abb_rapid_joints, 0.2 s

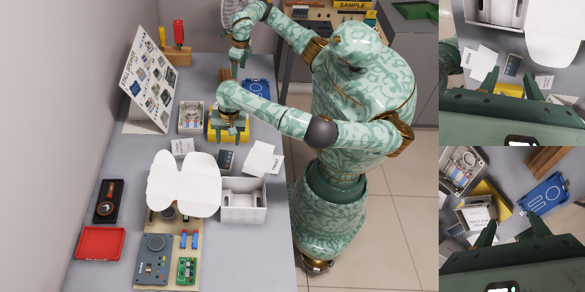R joints 127 72 -90 123 -119 132 -129, 400 -320 214, 1 0 -100, -71 -70 -1, 68. L joints 128 7 -107 68 -95 105 -91, 565 22 201, -1 0 -100, 91 -42 -1, 52. Torso joints 231. Base. Camera 866 814 1126, -21 -63 -75, -95 32 1
T_ROB_R: MoveAbsJ [127.0,71.7,-89.8,123.4,-119.1,131.8,-128.7], vmax, fine, tool0;
T_ROB_R: g_MoveTo 68.0;
T_ROB_L: MoveAbsJ [127.7,6.6,-107.4,68.2,-94.9,105.4,-90.9], vmax, fine, tool0;
T_ROB_L: g_MoveTo 51.9;
Set_torso [230.5];
Set_base [0.0,0.0,0.0];

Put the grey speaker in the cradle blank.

T_ROB_L: MoveAbsJ [124.8,4.7,-107.2,68.3,-95.6,102.6,-89.1], vmax, fine, tool0;
T_ROB_L: g_MoveTo 75.9;
Set_base [0.0,-0.1,0.0];
